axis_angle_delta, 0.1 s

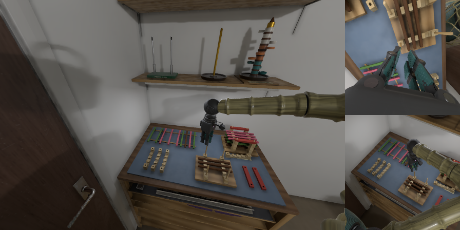R 653 -277 194, -1 -1 -100, -62 78 0, 21. Base. Camera 140 -10 693, 86 -9 -51, -11 -99 0

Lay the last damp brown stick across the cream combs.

position: 4.6 1.8 -0.8; rotation: 0.00 -0.05 -1.00 9.5
base: 0.0 0.0 0.0
